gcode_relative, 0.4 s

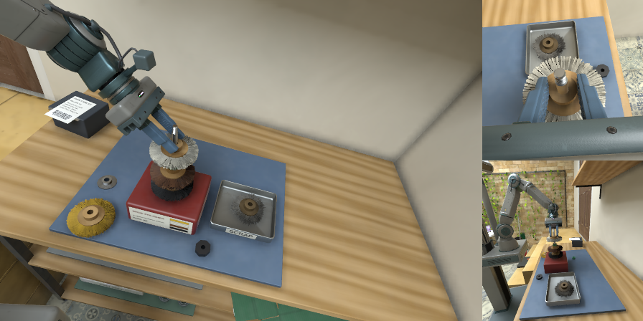R 437 -262 247, -12 -73 -67, -99 17 0, 31. Camera 51 -317 605, 70 -16 -70, -1 -98 22

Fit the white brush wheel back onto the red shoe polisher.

G91 G1 X-0.8 Y0.6 Z-18.4 A0.0 B0.0 C0.0 S21.1
